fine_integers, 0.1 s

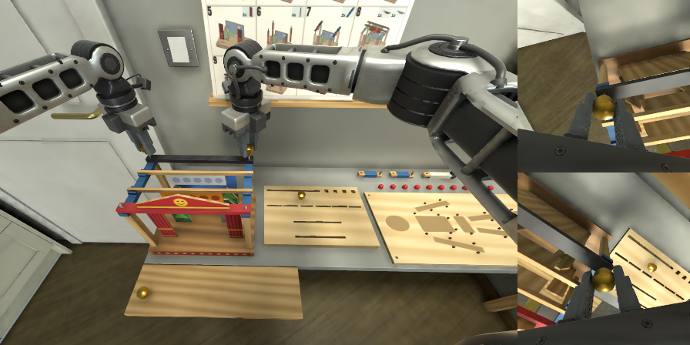R 519 -32 256, 0 0 -100, 65 -76 0, 26. L 555 236 256, 0 0 -100, -56 -83 0, 26. Base. Head -7 47. Camera 119 -10 595, 68 -8 -73, -12 -99 0
51866,-3158,25620,-29466,-10796,1,2585,55506,23584,25585,30043,-9182,-23,2589,0,0,0,-1210,8212

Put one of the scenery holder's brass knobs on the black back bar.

51767,-3145,25120,-29471,-10792,5,1905,55407,23596,25085,30046,-9180,-21,1984,-13,5,-1,-1219,8212
